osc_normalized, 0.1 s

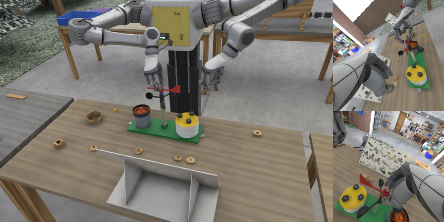R 497 58 274, 0 24 -97, 100 2 0, 30, tips 15 27 134, 25 73 136, 7 74 136, -11 44 71. L 525 303 322, 0 0 -100, -56 83 0, 24, tips 15 -31 134, 25 -70 136, 7 -71 135, -11 -44 71. Base. Camera 1404 446 847, -75 -30 -59, -33 94 -7

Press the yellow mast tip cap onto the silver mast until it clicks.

[0.000, 0.000, 0.073, 0.000, 0.000, 0.000, 0.42, 0.000, 0.000, 0.000, 0.000, 0.000, 0.000, 0.000, 0.000, 0.000, 0.000, 0.000, 0.000, 0.000, 0.000, 0.000, 0.000, 0.000, 0.000, 0.55, 0.000, 0.000, 0.000, 0.000, 0.000, 0.000, 0.000, 0.000, 0.000, 0.000, 0.000, 0.000, 0.000, 0.000, 0.000]
